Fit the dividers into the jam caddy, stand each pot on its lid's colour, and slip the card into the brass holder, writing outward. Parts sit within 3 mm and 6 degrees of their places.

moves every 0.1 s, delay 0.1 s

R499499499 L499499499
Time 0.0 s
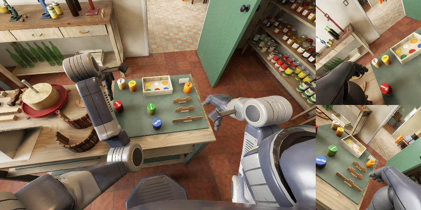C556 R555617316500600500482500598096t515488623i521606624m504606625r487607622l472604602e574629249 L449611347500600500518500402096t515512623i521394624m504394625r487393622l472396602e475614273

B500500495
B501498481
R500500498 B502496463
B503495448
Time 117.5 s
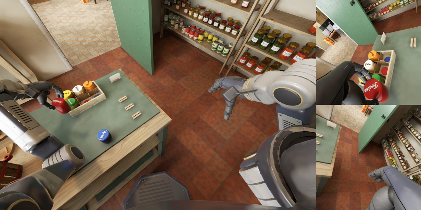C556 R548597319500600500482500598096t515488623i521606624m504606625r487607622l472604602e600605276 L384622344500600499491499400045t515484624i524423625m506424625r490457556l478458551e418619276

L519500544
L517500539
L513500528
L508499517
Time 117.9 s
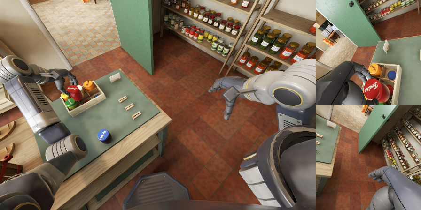C556 R548597319500600500482500598096t515488623i521606624m504606625r487607622l472604602e599606276 L392623361500600499491499400045t515484624i524423625m506424625r490457556l478458551e420615283

L503499507
L500499501
hold
hold
L500504498
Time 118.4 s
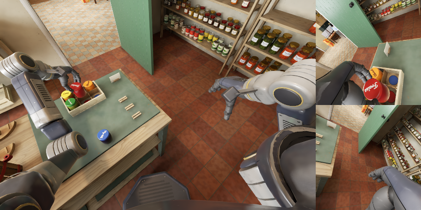C556 R548597319500600500482500598096t515488623i521606624m504606625r487607622l472604602e599606276 L393623363500600500491500400045t515484624i524423625m506424625r490457556l478458551e420614284

L499510498
L499519498
L499525498
L500529498
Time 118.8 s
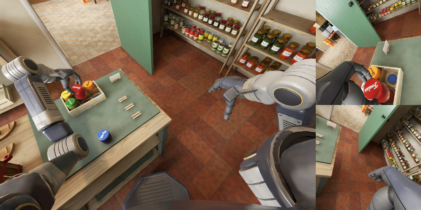C556 R548597319500600500482500598096t515488623i521606624m504606625r487607622l472604602e599606276 L392629363500600500491500400045t515484624i524423625m506424625r490457556l478458551e422617281

L500527499
L500520499
L500513499
L500505499
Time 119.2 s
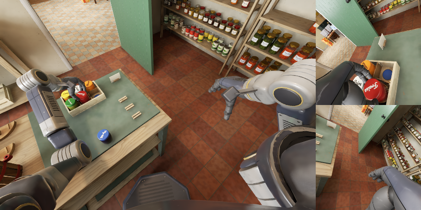C556 R548597319500600500482500598096t515488623i521606624m504606625r487607622l472604602e600606276 L392640363500600500491500400045t515484624i524423625m506424625r490457556l478458551e423620277

hold
hold
L500500499t501493499i499504499m500503499
Lt499500500i500501500m500501500
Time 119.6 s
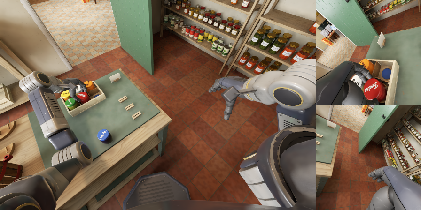C556 R548597319500600500482500598096t515488623i521606624m504606625r487607622l472604602e599606276 L392641363500600500491500400045t515484624i524423625m506424625r490457556l478458551e423620277

Lt500501500i500498500m500498500
Lt500502500i500497500m500497500
Lt500503500i500496500m500496500
Lt500508500i500492500m500492500r500501502l500501501
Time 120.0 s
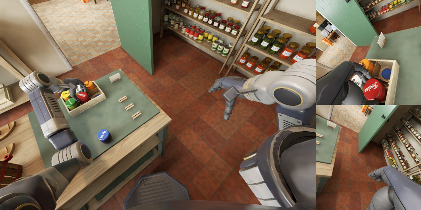C556 R548597319500600500482500598096t515488623i521606624m504606625r487607622l472604602e599606276 L392641363500600500491500400050t515486624i524421625m506422625r490457556l478458551e423620277

Lt500508500i500492500m500491500r500504504l501503503
Lr500501505l501502505
Lr500501503
Lr500499504l500500502
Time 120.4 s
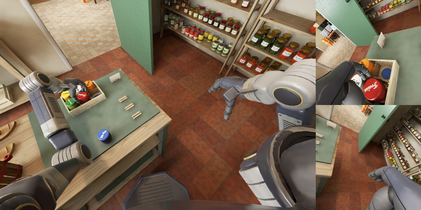C556 R548597319500600500482500598096t515488623i521606624m504606625r487607622l472604602e599606276 L392641363500600500491500400066t515494624i524413625m506413625r490459560l479461555e423620277

Lr500499503l500500502
L500499499i499500500r500499503
L500497499r500500502
L500493499l501500502
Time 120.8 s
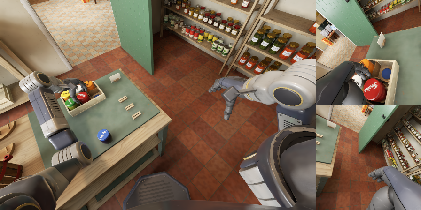C556 R548597319500600500482500598096t515488623i521606624m504606625r487607622l472604602e599606276 L392641363500600500491500400067t515495624i524412625m506412625r490458564l478461557e423620277

L500488499r500501501
L500483499r500501501
L500481498l500500501
L501482497r500501501
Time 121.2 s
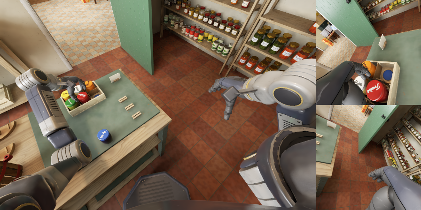C556 R548597319500600500482500598096t515488623i521606624m504606625r487607622l472604602e599606276 L392635363500600500491500400067t515495624i523412625m506412625r490459565l479461559e422619279

L508484489
L517485477
L525489466
L531495460
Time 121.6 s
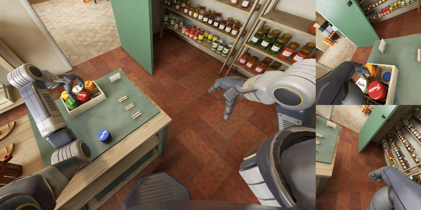C556 R548597319500600500482500598096t515488623i521606624m504606625r487607622l472604602e600606276 L396629358500600500491500400067t515495624i523412625m506412625r490460566l479461559e424620277

L533499457
L533500457
L533500457
L533501457
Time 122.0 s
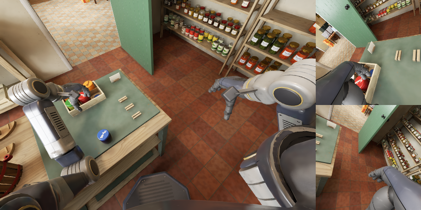C556 R548597319500600500482500598096t515488623i521606624m504606625r487607622l472604602e599605276 L412628338499600501491501400067t515495624i523412625m506412625r490460566l479461559e433630261

L533501456
L533500456
L531502459
L528507463
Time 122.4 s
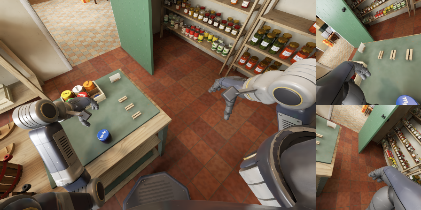C556 R548597319500600500482500598096t515488623i521606624m504606625r487607622l472604602e599605276 L426628319499600501492501400067t515495624i523412625m506412625r490460566l479461559e439634244

L521512471
L512514483
L505511493
hold
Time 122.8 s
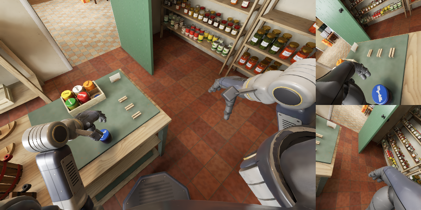C556 R554595318500600500482500598096t515488623i521606624m504606625r487607622l472604602e605604275 L439631308500600500492500400067t515495624i523412625m506412625r490460566l479461559e448633229

hold
L499500499
hold
L499502499
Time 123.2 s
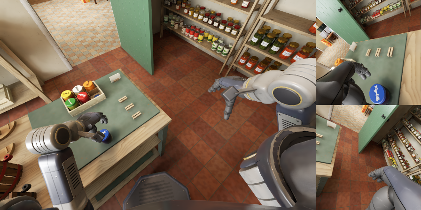C556 R548597320500600500482500598096t515488623i521606624m504606625r487607622l472604602e599606276 L434634309500600500491500400067t515495624i523412625m506412625r490460566l479461559e442634229

L497506499
L496512499
L497517498
L497517498
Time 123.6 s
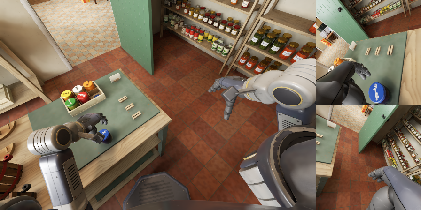C556 R548597320500600500482500598096t515488623i521606624m504606625r487607622l472604602e599606276 L433638309500600500491500400067t515495624i523412625m506412625r490460566l479461559e444634224

L498514499
L499509499
hold
L500500499
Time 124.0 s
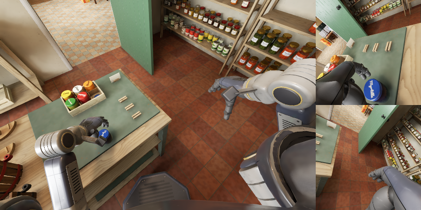C556 R554595318500600500482500598096t515488623i521606624m504606625r487607622l472604602e605604275 L438641307500600500492500400067t515495624i523412625m506412625r490460566l479461559e451631219

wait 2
Lt500494500i500505500m500505500
hold
Lt500494500i500505500m500505500
Lt500495500i500505500m500505500
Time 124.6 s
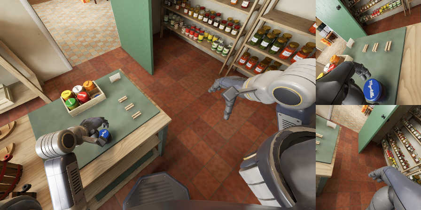C556 R554595318500600500482500598096t515488623i521606624m504606625r487607622l472604602e605604275 L438641307500600500492500400058t515490624i523417625m506417625r490460566l479461559e451631219

Lt500496500i500505500m500505500
Lt500496500i500505500m500505500
Lt500496500i500505500m500505500
Lt500501500i500505500m500505500
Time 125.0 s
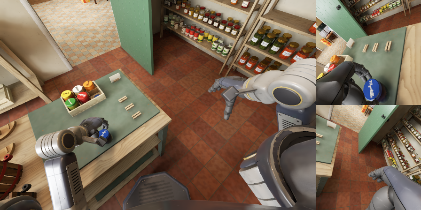C556 R548597320500600500482500598096t515488623i521606624m504606625r487607622l472604602e599606276 L432643309500600500491500400048t515486624i523422625m506422625r490460566l479461559e444633221

Lt500501500i501500500m500505500
Lt500496500i500501500m500501500
Lt501489499i500503499m500501499r500499498l500500498
Lt501484498i499506499m500503499r500500497l501500497
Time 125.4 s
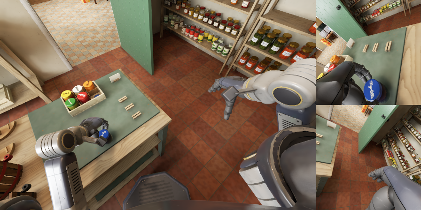C556 R548597320500600500482500598096t515488623i521606624m504606625r487607622l472604602e599606276 L432643309500600500491500400047t515486624i524423626m506425625r490460566l479461559e444633221

L500496499t501486498m500505498r500500497
L500488500t501486498i499508499m500507498r500500497l501499497
L499477500t501487498r500500497
L498464501m500506499r500500497l500500498
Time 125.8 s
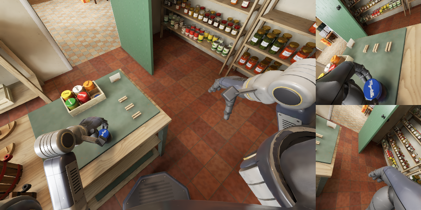C556 R554595318500600500482500598096t515488623i521606624m504606625r487607622l472604602e605604275 L438639307500600500492500400045t515484624i524423625m506424625r490460563l479461556e450631221

L496459508r500500497l500500498
L491460519
L485470532r500499497l500499498
L481484542
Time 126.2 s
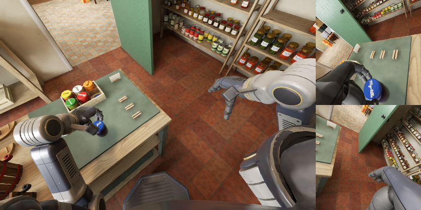C556 R554595318500600500482500598096t515488623i521606624m504606625r487607622l472604602e605604275 L436623312500600500492500400045t515484624i524423625m506425625r490460559l479460553e445633242

L479494547
L478499549r499499499l500499499
L478501549
L478501549
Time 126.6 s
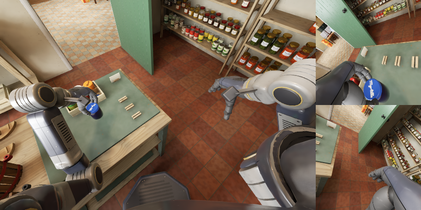C556 R548597319500600500482500598096t515488623i521606624m504606625r487607622l472604602e599606276 L422621334500600499491499400045t515484624i524423625m506425625r490459557l479459552e433629264

L478501549t500487498r500499499
L478501549
L478501548
L480501545
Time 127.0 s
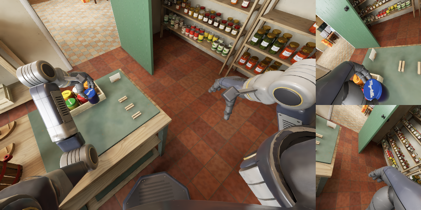C556 R548597319500600500482500598096t515488623i521606624m504606625r487607622l472604602e599606276 L411622358500600499491499400045t515484624i524423625m506425625r490458556l478459551e427619281

L484501536
L489501525
L494500513
L498500504
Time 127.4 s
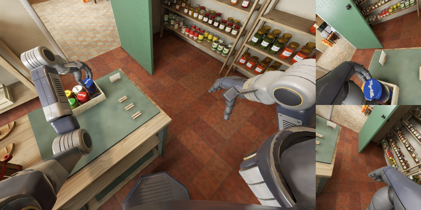C556 R548597319500600500482500598096t515488623i521606624m504606625r487607622l472604602e599606275 L405622373500600499491499400045t514484624i524423625m506425625r490458556l478459551e424612287

L499499500
L500499499
hold
L500502499
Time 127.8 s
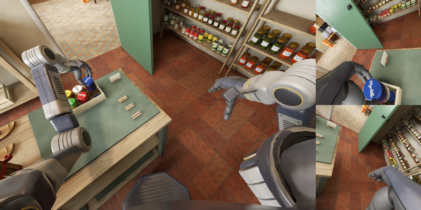C556 R548597319500600500482500598096t515488623i521606624m504606625r487607622l472604602e599606276 L405622373500600500491500400045t514484624i524423625m506425625r490458556l478459551e424612288

L500507499
L500515499
L500523499
L500527499
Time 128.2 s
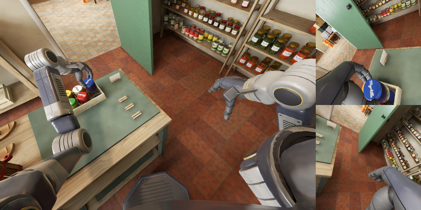C556 R548597319500600500482500598096t515488623i521606624m504606625r487607622l472604602e599606276 L405626373500600500491500400045t514484624i524423625m506425625r490458556l478459551e424613286

L500529498
L500524498
L499517499
L499509499
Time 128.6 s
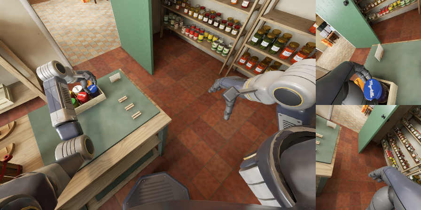C556 R548597319500600500482500598096t515488623i521606624m504606625r487607622l472604602e599605276 L405639373500600500491500400045t514484624i524423625m506425625r490458556l478459551e426618281

hold
L500499499
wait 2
L500500499t501493499i500504499m500503499
Lt501500500i500501500m500501500
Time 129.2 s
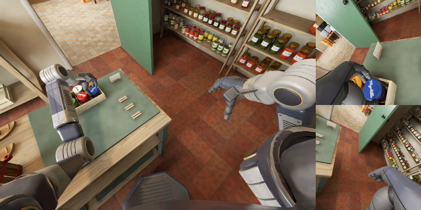C556 R548597319500600500482500598096t515488623i521606624m504606625r487607622l472604602e599606276 L405641373500600500491500400045t514484624i524423625m506425625r490458556l478459551e426618281

Lt500501500i500498500m500498500
Lt500502500i500497500m500497500
Lt500503500i500496500m500496500
Lt500508500i500492500m500491500r500501502l500501502
Li500492500m500491500r500503503l500501504
Lm500493500r500501506l500501503
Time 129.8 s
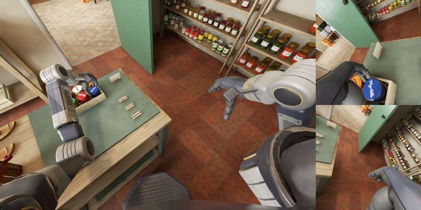C556 R548597319500600500482500598096t515488623i521606624m504606625r487607622l472604602e599606276 L405641373500600500491500400059t515491624i524416625m506417625r490458557l478459552e426618281

Lr500501504l501501505
Lr500500503l501501504
Lr500500502l501501504
L500499499r500500502l500500502
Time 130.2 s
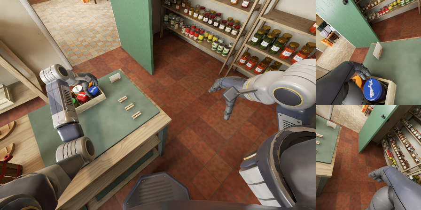C556 R548597319500600500482500598096t515488623i521606624m504606625r487607622l472604602e599606276 L405641373500600500491500400067t515494624i524413625m506412625r490460563l479461558e426618281

L500496499r500500502
L500493499r500500502l500500501
L500489499r500500502
L500483499
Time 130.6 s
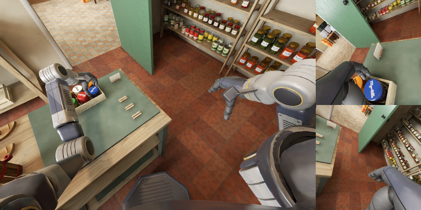C556 R548597319500600500482500598096t515488623i521606624m504606625r487607622l472604602e599606276 L405639373500600500491500400067t515494624i524413625m506412625r490460565l478461560e426618282

L499481499
L499482499
L497478498
L493469496
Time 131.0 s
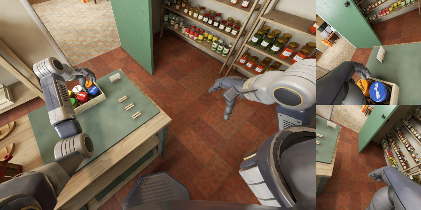C556 R548597319500600500482500598096t515488623i521606624m504606625r487607622l472604602e599606276 L404631373500600500491500400067t515494624i524413625m506412625r490460566l478461560e424615285

L483464494
L470466490
L461470487e482482511
L457473486
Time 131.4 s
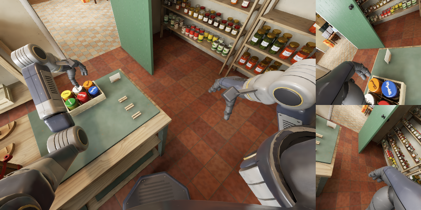C556 R548597319500600500482500598096t515488623i521606624m504606625r487607622l472604602e599606276 L395617370500600500491500400067t515494624i524413625m506412625r490460566l478461560e418608289

L458476487
L460478487
L468482489
L479487492
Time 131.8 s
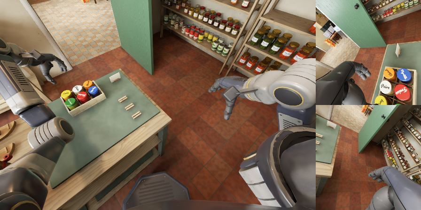C556 R548597319500600500482500598096t515488623i521606624m504606625r487607622l472604602e600605276 L379608366500600500491500400067t515494624i524413625m506412625r490460566l478461560e411601291

L489493496
L496497498
hold
hold
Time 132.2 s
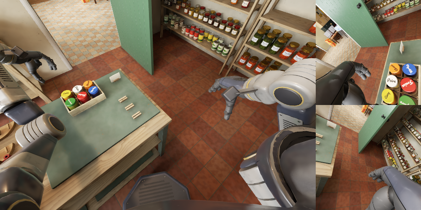C556 R549597319500600500482500598096t515488623i521606624m504606625r487607622l472604602e600605276 L373604364500600500491500400067t515494624i524413625m506412625r490460566l478461560e407598292

hold
hold
L499507500t500498500i500501500
L498516501t501493500i500503500m500503500r500500499l500500499
L497529502t500499500i500501500m500501500r500499500l501500500
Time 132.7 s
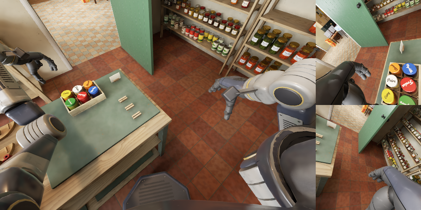C556 R549597319500600500482500598096t515488623i521606624m504606625r487607622l472604602e600605276 L372608364500600500491500400064t515492624i524414625m506413625r490460566l478461560e407600291

L496540503t500500501i500501500m500501500r500500501
L496545502t500502500r500500501
L496542502
L498532501
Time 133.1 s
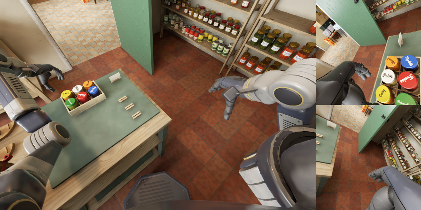C556 R548597319500600500482500598096t515488623i521606624m504606625r487607622l472604602e600605276 L371624366500600500491500400063t515492625i524414625m506414625r490460566l479461560e409605288

L499520499
L500509499
hold
hold
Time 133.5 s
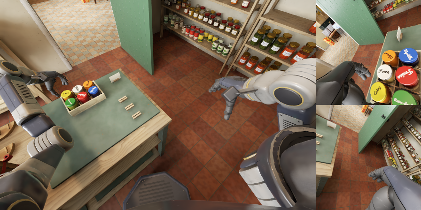C556 R549597319500600500482500598096t515488623i521606624m504606625r487607622l472604602e600605276 L370632366500600500491500400063t515492624i524414625m506414625r490460566l479461560e410608285

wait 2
L500503499
L500509499
L500514499
L500516499
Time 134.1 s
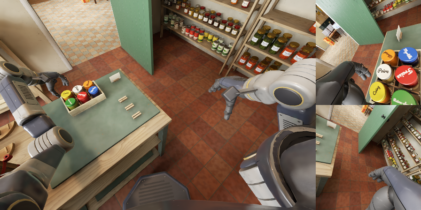C556 R548597319500600500482500598096t515488623i521606624m504606625r487607622l472604602e600605276 L370634366500600500491500400063t515492624i524414625m506414625r490460566l479461560e411609285

L501515499
L501511499
L500505499
hold
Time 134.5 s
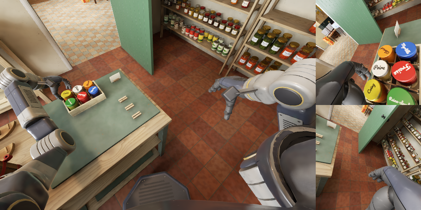C556 R549597319500600500482500598096t515488623i521606624m504606625r487607622l472604602e600605276 L370640366500600500491500400063t515492624i524414625m506414625r490460566l479461560e412610284

hold
hold
Lt500494500i500506500m500505500
hold
Li500505500m500505500
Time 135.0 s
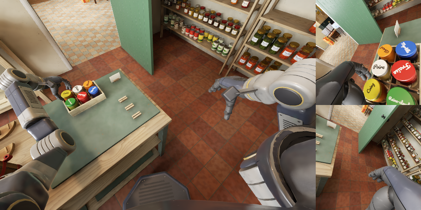C556 R548597319500600500482500598096t515488623i521606624m504606625r487607622l472604602e600605276 L370641366500600500491500400058t515490624i524417625m506416625r490460566l479461560e412610284

Lt500496500i500505500m500505500
Lt500496500i500505500m500505500
Lt500496500i500505500m500505500
Lt500501500i499500500m500505500
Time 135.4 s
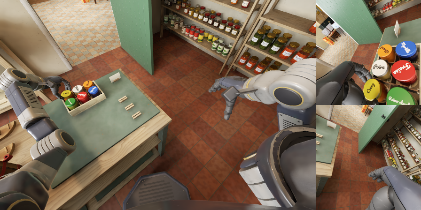C556 R548597319500600500482500598096t515488623i521606624m504606625r487607622l472604602e600605276 L370641366500600500491500400048t515485624i524422625m506423625r490460566l479461560e412610284

Li500499500m500505500
Lt500496500i500502500m500501500r500500499
Lt501489499i500505500m500502499r500500497l500500498
Lt501484498i499507499m500504498l500500497
